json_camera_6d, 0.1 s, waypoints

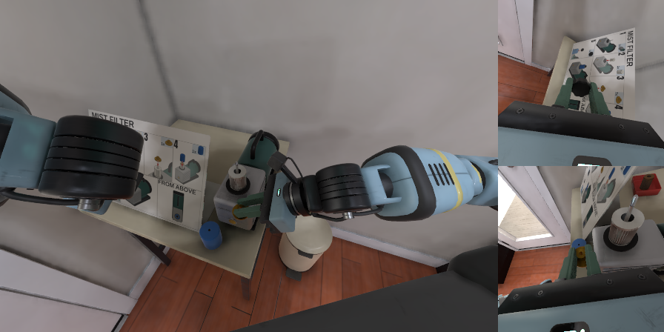R -16 94 407, -80 27 54, 23 -70 68, 17. L -267 22 349, -57 13 81, 28 -90 34, 30. Base. Head -12 46. Camera 1306, 0 -69 -72
{"right": {"position": [-0.016, 0.094, 0.407], "rotation": [-0.560, -0.663, -0.497, 0.227, -0.699, 0.678], "gripper": 0.017}, "left": {"position": [-0.267, 0.022, 0.349], "rotation": [-0.774, -0.418, -0.475, 0.279, -0.899, 0.336], "gripper": 0.030}, "base": [0.000, 0.000, 0.000], "head": [-0.209, 0.803]}

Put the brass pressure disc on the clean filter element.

{"right": {"position": [-0.015, 0.046, 0.389], "rotation": [-0.564, -0.649, -0.511, 0.194, -0.705, 0.682], "gripper": 0.000}, "left": {"position": [-0.266, 0.023, 0.349], "rotation": [-0.777, -0.413, -0.475, 0.277, -0.902, 0.332], "gripper": 0.021}, "base": [0.000, 0.001, -0.001], "head": [-0.210, 0.801]}
